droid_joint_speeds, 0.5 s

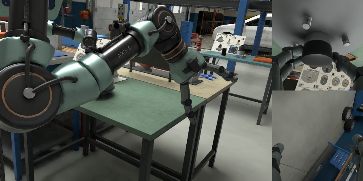R joints -16 31 138 7 -79 22, 457 -331 291, 69 -16 -71, 72 7 69, 126, tips 0 -75 145, 12 74 146, -12 74 147. L joints -20 50 104 14 -71 -10, 392 552 136, 27 47 -84, -87 49 -1, 49, tips 0 33 145, 12 -33 146, -12 -33 146. Torso joints 886. Base. Camera 26 -798 490, 40 86 -31, 91 -40 8

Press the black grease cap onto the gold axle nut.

[-0.02, 0.05, 0.01, 0.02, 0.02, 0.05, 0.00, 0.000, 0.000, 0.000, 0.000, 0.000, 0.000, 0.000, 0.000, 0.000, -0.04, 0.12, 0.10, 0.08, -0.05, 0.09, 0.73, 0.000, 0.000, 0.000, 0.000, 0.000, 0.000, 0.000, 0.000, 0.000, 0.001, 0.000, 0.000, 0.000]
